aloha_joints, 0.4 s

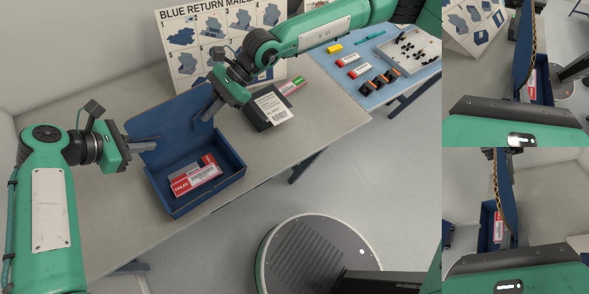R joints 77 28 -91 91 -87 34 -19, 650 53 182, 21 74 -64, 96 -27 0, 10. L joints 78 38 -87 61 134 -79 -93, 692 204 184, -22 -74 -64, -96 29 -1, 8. Torso joints 688. Base. Camera 392 295 690, 29 -35 -89, -75 -66 2
[1.353, 0.669, -1.514, 1.071, 2.346, -1.385, -1.627, 0.07, 1.351, 0.493, -1.597, 1.594, -1.524, 0.593, -0.325, 0.09, 0.688, 0.000, 0.000, 0.000]

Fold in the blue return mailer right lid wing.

[1.353, 0.667, -1.512, 1.067, 2.347, -1.389, -1.628, 0.45, 1.352, 0.494, -1.599, 1.595, -1.529, 0.593, -0.314, 0.07, 0.688, 0.000, 0.000, 0.000]
